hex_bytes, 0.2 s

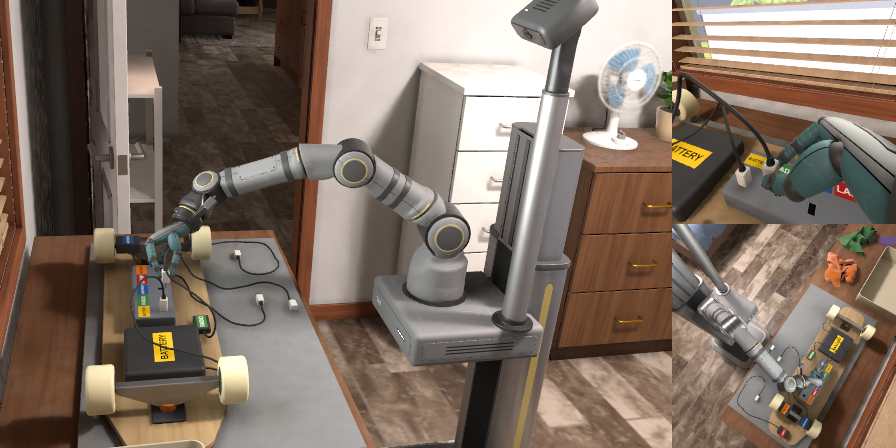R -291 723 1434, 17 73 -66, -97 0 -25, 5, tips 14 24 105, 14 46 106, 5 38 53. Base. Camera 842, 3 38 92, 100 -8 0

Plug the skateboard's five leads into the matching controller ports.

79B817857803816801FFF800800800800800800800800800800800800
